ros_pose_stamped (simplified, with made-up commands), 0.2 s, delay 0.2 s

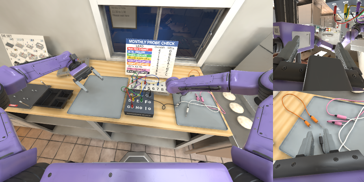R 548 -361 85, 35 -74 -58, -90 -43 1, 27. L 477 234 217, -56 -74 -36, 76 -64 13, 94. Base. Head 0 52. Camera 126 -1 595, 62 0 -78, 0 -100 0
right_pose: {position: {x: 0.5480, y: -0.3611, z: 0.0846}, orientation: {x: 0.752, y: -0.473, z: 0.387, w: 0.247}}
right_gripper: {position: 0.0274}
left_pose: {position: {x: 0.4768, y: 0.2343, z: 0.2173}, orientation: {x: 0.762, y: 0.317, z: -0.487, w: 0.286}}
left_gripper: {position: 0.0940}
base: {forward: 0.0000, left: 0.0000, turn_left: 0.000}
head: {pan: -0.001, tilt: 0.899}

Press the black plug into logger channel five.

right_pose: {position: {x: 0.5519, y: -0.3670, z: 0.0295}, orientation: {x: 0.751, y: -0.473, z: 0.390, w: 0.244}}
left_pose: {position: {x: 0.4768, y: 0.2352, z: 0.2172}, orientation: {x: 0.762, y: 0.316, z: -0.487, w: 0.286}}
head: {pan: -0.001, tilt: 0.897}
